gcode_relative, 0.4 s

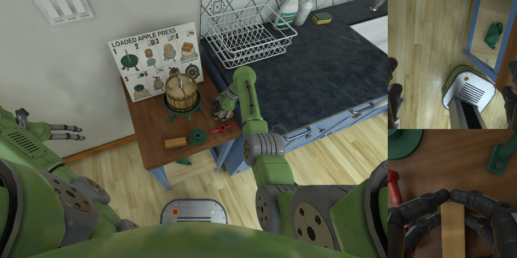R 565 -112 834, -7 33 -94, 97 23 0, 0, tips 18 -10 143, 18 5 141, -18 21 146, -18 -20 146. L 340 484 991, 15 -4 -99, 48 -87 10, 126, tips 18 74 147, 18 -74 147, -18 -74 147, -18 74 147. Base. Head 0 62. Camera 97 1 1565, 47 0 -88, 0 -100 0

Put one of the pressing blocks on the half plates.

T1 G91 G1 X0.1 Y0.2 Z23.5 A0.0 B0.0 C0.0 S18.9
T1 M100 (thumb) 0.0 -3.0 3.1
T1 M100 (index) 0.0 6.7 3.1
T1 M100 (middle) 0.0 3.8 3.2
T1 M100 (ring) 0.0 -5.2 3.6
